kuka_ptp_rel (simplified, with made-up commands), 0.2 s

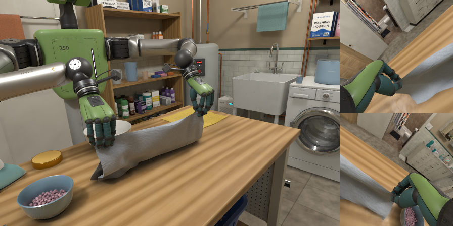R joints 71 30 -75 102 42 -83 64, 587 -61 136, -1 0 -100, 100 7 -1, 0, tips 15 35 125, 21 49 125, 4 50 125, -12 47 122, -27 49 110. L joints 88 65 -96 110 56 -61 59, 565 305 136, -1 0 -100, -100 -6 1, 0, tips 16 -35 124, 21 -50 125, 6 -50 125, -13 -47 122, -28 -49 109. Camera 1137 -222 390, -79 54 -31, 57 82 -4

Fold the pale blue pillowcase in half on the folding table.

R: PTP_REL {A1 -1.36, A2 -2.05, A3 -0.67, A4 -6.35, A5 -1.44, A6 4.22, A7 -2.31}
L: PTP_REL {A1 -2.50, A2 -3.51, A3 -0.23, A4 -6.44, A5 -0.74, A6 3.38, A7 -1.26}
